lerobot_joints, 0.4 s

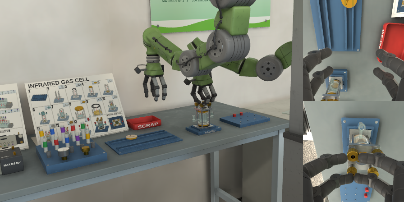R joints -34 11 27 73 106 156 142, 466 31 130, 1 -14 -99, 100 5 0, 15, tips 19 -16 131, 18 15 131, -18 8 130, -18 -7 130. L joints 4 8 49 57 119 149 -65, 562 233 179, 0 0 -100, 100 -1 0, 74, tips 19 45 146, 18 -45 147, -18 -45 146, -18 45 146. Torso joints 837. Base. Camera -702 881 467, 87 -44 -21, -46 -89 -5
{"right_j1.pos": -34.5, "right_j2.pos": 11.2, "right_j3.pos": 27.3, "right_j4.pos": 73.4, "right_j5.pos": 105.7, "right_j6.pos": 155.8, "right_j7.pos": 141.7, "right_grip.pos": 12, "right_thumb_x.pos": 18.5, "right_thumb_y.pos": -16.2, "right_thumb_z.pos": 131.0, "right_index_x.pos": 18.4, "right_index_y.pos": 14.8, "right_index_z.pos": 131.1, "right_middle_x.pos": -18.4, "right_middle_y.pos": 7.6, "right_middle_z.pos": 129.8, "right_ring_x.pos": -18.4, "right_ring_y.pos": -7.3, "right_ring_z.pos": 130.0, "left_j1.pos": 4.1, "left_j2.pos": 8.2, "left_j3.pos": 48.5, "left_j4.pos": 56.6, "left_j5.pos": 119.3, "left_j6.pos": 148.6, "left_j7.pos": -65.0, "left_grip.pos": 59, "left_thumb_x.pos": 18.9, "left_thumb_y.pos": 45.0, "left_thumb_z.pos": 146.3, "left_index_x.pos": 18.4, "left_index_y.pos": -44.8, "left_index_z.pos": 146.5, "left_middle_x.pos": -18.4, "left_middle_y.pos": -44.9, "left_middle_z.pos": 146.5, "left_ring_x.pos": -18.4, "left_ring_y.pos": 45.1, "left_ring_z.pos": 146.1, "t1.pos": 837.0, "forward.pos": 0.0, "left.pos": 0.0, "turn_left.pos": 0.0}

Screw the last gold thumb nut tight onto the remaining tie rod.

{"right_j1.pos": -34.7, "right_j2.pos": 7.3, "right_j3.pos": 30.7, "right_j4.pos": 74.7, "right_j5.pos": 117.3, "right_j6.pos": 141.3, "right_j7.pos": 100.2, "right_grip.pos": 14, "right_thumb_x.pos": 18.5, "right_thumb_y.pos": -17.0, "right_thumb_z.pos": 131.1, "right_index_x.pos": 18.4, "right_index_y.pos": 15.9, "right_index_z.pos": 131.1, "right_middle_x.pos": -18.4, "right_middle_y.pos": 15.1, "right_middle_z.pos": 129.8, "right_ring_x.pos": -18.4, "right_ring_y.pos": -15.9, "right_ring_z.pos": 130.0, "left_j1.pos": 4.0, "left_j2.pos": 8.2, "left_j3.pos": 48.5, "left_j4.pos": 56.6, "left_j5.pos": 119.4, "left_j6.pos": 148.5, "left_j7.pos": -65.0, "left_grip.pos": 59, "left_thumb_x.pos": 18.9, "left_thumb_y.pos": 45.1, "left_thumb_z.pos": 146.3, "left_index_x.pos": 18.4, "left_index_y.pos": -45.2, "left_index_z.pos": 146.5, "left_middle_x.pos": -18.4, "left_middle_y.pos": -45.3, "left_middle_z.pos": 146.5, "left_ring_x.pos": -18.4, "left_ring_y.pos": 45.7, "left_ring_z.pos": 146.1, "t1.pos": 837.1, "forward.pos": -0.2, "left.pos": 0.0, "turn_left.pos": 0.0}
